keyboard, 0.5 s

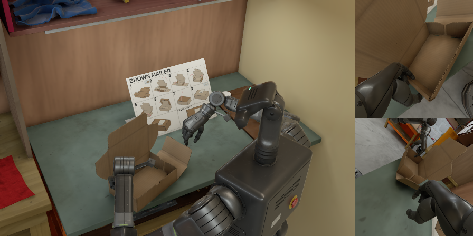R 93 1168 1408, -14 99 0, -81 -11 -57, 18, tips 15 23 124, 15 70 126, 6 44 74, -10 40 66, -21 39 60. L -160 1186 1107, 9 98 -16, 38 -18 -91, 28, tips 15 -17 125, 15 -76 125, 6 -44 75, -10 -40 66, -22 -39 60. Base. Camera 2097, 2 59 80, 100 -3 0

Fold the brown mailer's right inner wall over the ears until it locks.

R> a27 r3 s27 i1 q1 l2 x1 L> index -1 -1 0 middle 1 1 0
